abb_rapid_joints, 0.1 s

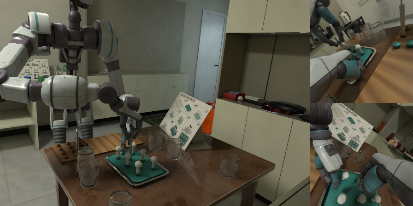R joints 74 27 -81 101 66 -52 -5, 593 133 146, 1 2 -100, 25 97 2, 3, tips 22 42 153, 24 74 155, 9 55 88. L joints -2 19 -7 125 23 -67 -8, 463 175 24, 3 -3 -100, -91 41 -4, 0, tips 45 -95 117, 40 -136 150, 8 -50 80. Torso joints 536. Base. Camera 1494 -330 572, -81 53 -24, 53 85 7
T_ROB_R: MoveAbsJ [74.1,27.1,-80.8,101.0,65.8,-52.0,-4.7], vmax, fine, tool0;
T_ROB_R: g_MoveTo 2.6;
T_ROB_R: Set_thumb [22.5,41.6,152.9];
T_ROB_R: Set_index [24.3,74.4,154.5];
T_ROB_R: Set_middle [8.5,54.8,88.0];
T_ROB_L: MoveAbsJ [-1.6,18.8,-6.6,125.3,22.5,-67.5,-7.6], vmax, fine, tool0;
T_ROB_L: g_MoveTo 0.0;
T_ROB_L: Set_thumb [44.7,-95.5,117.2];
T_ROB_L: Set_index [40.2,-136.1,149.6];
T_ROB_L: Set_middle [7.6,-49.9,80.0];
Set_torso [536.0];
Set_base [0.0,0.0,0.0];

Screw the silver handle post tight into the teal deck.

T_ROB_R: MoveAbsJ [74.2,27.0,-80.8,100.9,65.9,-52.0,-4.8], vmax, fine, tool0;
T_ROB_R: g_MoveTo 5.0;
T_ROB_R: Set_thumb [15.5,40.6,152.9];
T_ROB_R: Set_index [30.3,75.4,154.5];
T_ROB_R: Set_middle [8.5,54.8,88.1];
T_ROB_L: MoveAbsJ [-0.2,18.7,-7.6,124.2,21.1,-70.7,-7.0], vmax, fine, tool0;
T_ROB_L: Set_thumb [44.9,-95.9,117.0];
T_ROB_L: Set_index [39.2,-126.3,152.9];
T_ROB_L: Set_middle [7.6,-49.9,79.9];
Set_base [-0.1,-0.1,0.0];
